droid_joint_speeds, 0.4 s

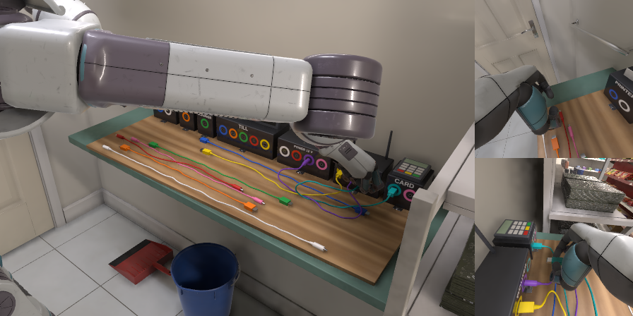R joints 90 54 -110 92 -134 84 -17, 716 -488 83, 40 -6 -91, -23 -97 -3, 1, tips 20 44 133, 27 74 137, 9 56 78. L joints 109 50 -128 122 -123 96 -2, 558 330 150, 28 4 -96, 9 -100 -2, 11, tips 24 -36 133, 26 -81 135, 8 -54 93. Torso joints 557. Base. Camera -224 -839 730, 66 55 -51, 64 -77 0

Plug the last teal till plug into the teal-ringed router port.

[-0.06, 0.06, 0.02, 0.15, 0.20, 0.41, 0.63, 1.00, -0.002, -0.004, 0.000, 0.000, 0.003, 0.001, 0.000, 0.000, 0.000, 0.01, 0.01, 0.00, 0.01, 0.00, 0.01, 0.00, 0.91, 0.000, 0.000, 0.000, 0.000, 0.000, 0.000, 0.000, 0.000, 0.000, -0.001, 0.000, 0.000, 0.000]
